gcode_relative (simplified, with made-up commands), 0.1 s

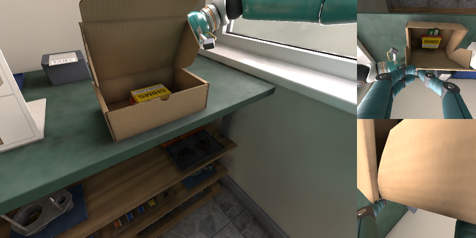R 599 -189 908, 14 87 -48, -32 49 81, 104, tips 0 -62 146, 12 60 147, -12 60 147. L 476 -211 1052, 53 4 -85, -7 100 0, 6, tips 0 12 145, 12 -10 145, -12 -11 147. Base. Head -27 38. Camera 184 -39 1034, 70 -36 -62, -45 -89 0

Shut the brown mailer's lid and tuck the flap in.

T1 G91 G1 X-1.3 Y0.2 Z-0.3 A-0.1 B-1.3 C0.6 S104.4
T2 G91 G1 X-8.9 Y-0.4 Z-11.6 A0.3 B-3.2 C0.0 S7.1
